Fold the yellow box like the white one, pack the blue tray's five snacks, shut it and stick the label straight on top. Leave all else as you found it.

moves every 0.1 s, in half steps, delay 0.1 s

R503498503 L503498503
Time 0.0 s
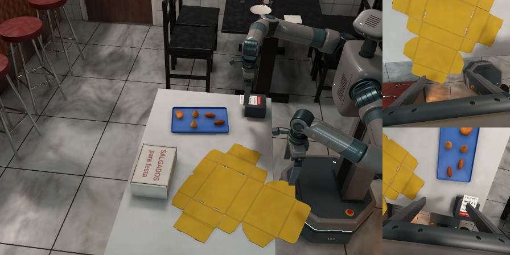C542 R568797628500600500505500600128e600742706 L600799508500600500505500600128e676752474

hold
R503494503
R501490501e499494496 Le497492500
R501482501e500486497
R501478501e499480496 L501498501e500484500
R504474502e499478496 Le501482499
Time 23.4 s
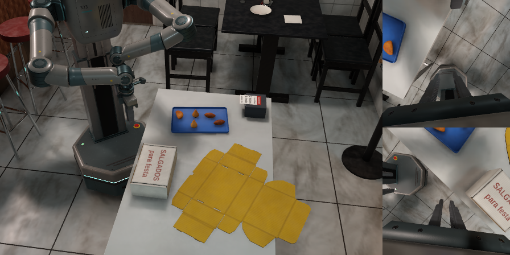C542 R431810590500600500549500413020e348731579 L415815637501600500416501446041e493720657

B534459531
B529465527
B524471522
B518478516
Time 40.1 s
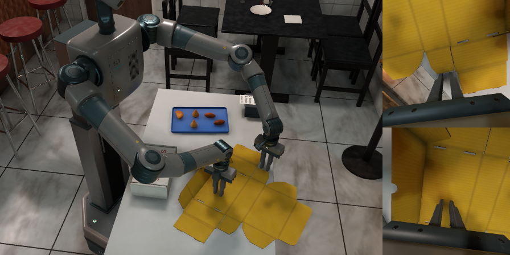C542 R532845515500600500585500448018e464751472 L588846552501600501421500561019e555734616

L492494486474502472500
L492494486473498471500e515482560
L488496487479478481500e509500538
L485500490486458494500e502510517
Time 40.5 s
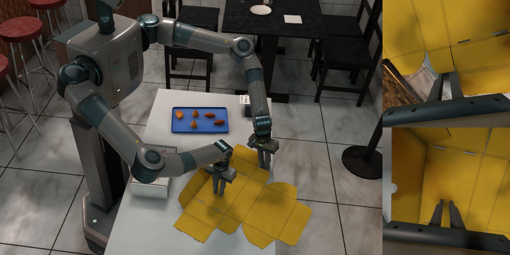C542 R532845515500600500585500448019e464751472 L589845552518598489422521559019e558729624

L483502488483460516500
L485500484471478536500
L485494478460496548500
L484488477456504553500
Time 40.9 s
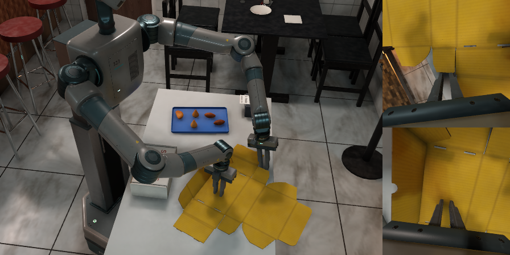C542 R532845515500600500585500448019e464751472 L588844552509597480410517540018e559733633

L482480473459512550500
L480476467463520546500
L476470460472526535500
L472468455480526522500
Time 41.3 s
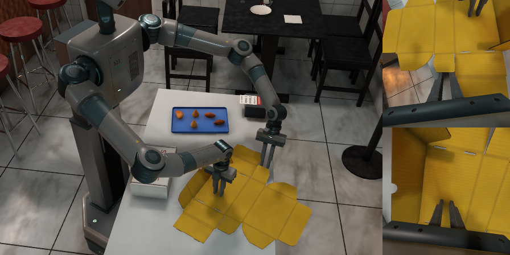C542 R532845515500600499585500448019e463751472 L587841550483591462411502545019e558741640

L470470457487518510500
L469472458494510503500
L470472460501504499500e502480476
L470470457506500495500e507466469
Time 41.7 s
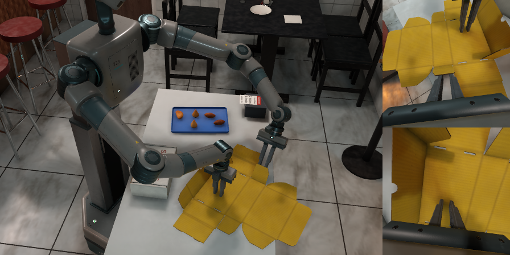C542 R532845515500600500585500448019e463751472 L581836541473587458416500554019e557744636

L472476455510500493500
L469484452512500492500
L469496450516500491500
L470506451517500489500
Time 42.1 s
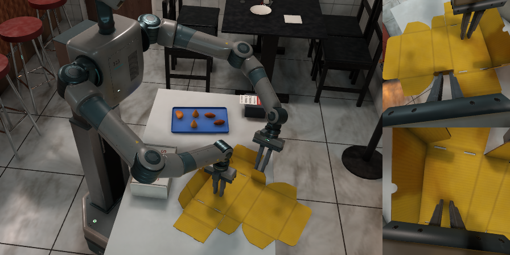C542 R532845515500600500585500448019e464751472 L576832534477591464416500554019e557739629

L472516453517500489500
L473528457517500489500
L478534463516500491500e480502420
L482538470516500491500
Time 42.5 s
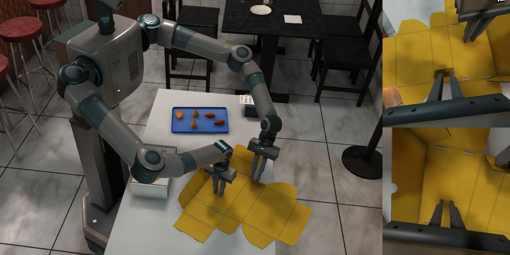C542 R532845515500600500585500448019e464751472 L572835527483595473416500554019e556737620

L489538477513500490500
L491536484512500492500
L495526491
L499510496
